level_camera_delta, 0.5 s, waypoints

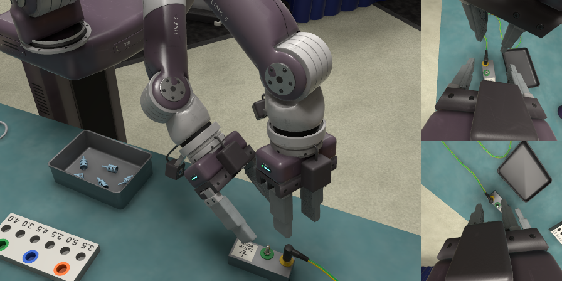R 119 491 388, 11 98 -17, -84 0 -55, 40. L 75 522 416, 63 60 -49, -62 0 -78, 73. Camera 638, 0 67 74, 100 0 0

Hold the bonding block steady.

R500533500 L500533500
